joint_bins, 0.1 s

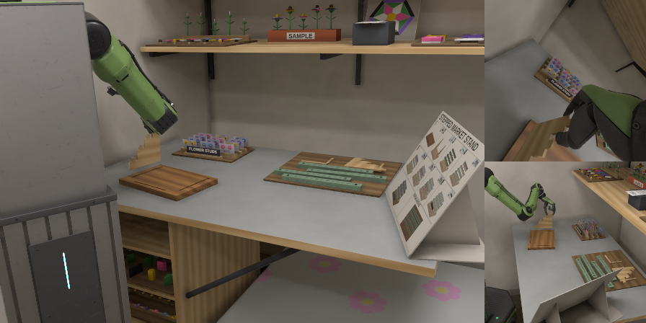R joints 15 38 102 -114 57, 433 -464 168, -25 -5 -97, 32 -95 -4, 18, tips 15 24 124, 15 71 125, 6 44 63, -10 41 59. Torso joints 756. Base. Camera -1167 144 559, 82 -50 -30, -53 -85 -3

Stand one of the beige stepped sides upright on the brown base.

128 128 128 128 128 8 128 128 128 128 128 128 128 128 128 128 128 128 128 128 128 128
